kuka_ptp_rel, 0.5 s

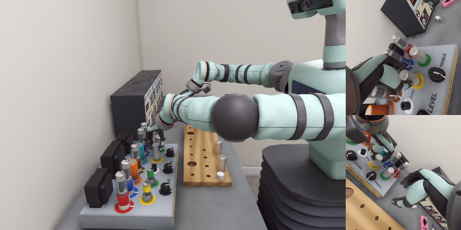R joints 69 68 -47 125 89 -104 100, 492 -189 182, 0 1 -100, 100 3 0, 42, tips 13 12 105, 18 67 105, 4 67 105. L joints 98 29 -87 80 81 -58 67, 583 -65 110, 1 0 -100, -85 53 -1, 24, tips 12 -20 104, 18 -57 105, 3 -56 105. Torso joints 225. Base. Camera 477 640 494, 5 -94 -35, -100 -4 -3

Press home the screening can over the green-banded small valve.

R: PTP_REL {A1 0.04, A2 0.04, A3 -0.01, A4 0.10, A5 0.04, A6 -0.06, A7 0.11}
R: GRIP(42.5)
L: PTP_REL {A1 0.03, A2 0.08, A3 -0.01, A4 0.17, A5 -0.06, A6 -0.03, A7 0.13}
L: GRIP(36.9)
L: SET_thumb({thumb_x -0.2, thumb_y 9.0, thumb_z 0.1})
L: SET_index({index_x 0.1, index_y -7.2, index_z -0.1})
L: SET_middle({middle_x -0.1, middle_y -9.1, middle_z -0.9})
